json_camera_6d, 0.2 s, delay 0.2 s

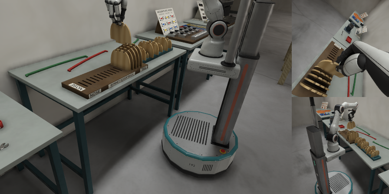R -163 -466 1233, -2 82 57, -56 46 -69, 2, tips 21 53 177, 34 76 179, 8 77 178, -14 60 79, -31 59 72. Base. Camera 1381, 6 -86 -51
{"arm": {"position": [-0.163, -0.466, 1.233], "rotation": [0.831, 0.333, -0.446, -0.556, 0.464, -0.690], "gripper": 0.002, "thumb": [0.021, 0.053, 0.177], "index": [0.034, 0.076, 0.179], "middle": [0.008, 0.077, 0.178], "ring": [-0.014, 0.060, 0.079], "little": [-0.031, 0.059, 0.072]}, "base": [0.000, 0.000, 0.000]}

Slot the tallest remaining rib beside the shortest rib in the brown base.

{"arm": {"position": [-0.193, -0.386, 1.235], "rotation": [0.831, 0.338, -0.442, -0.556, 0.460, -0.692], "gripper": 0.000, "thumb": [0.023, 0.070, 0.172], "index": [0.032, 0.067, 0.176], "middle": [0.008, 0.070, 0.175], "ring": [-0.015, 0.060, 0.079], "little": [-0.030, 0.059, 0.072]}, "base": [0.000, 0.000, 0.000]}
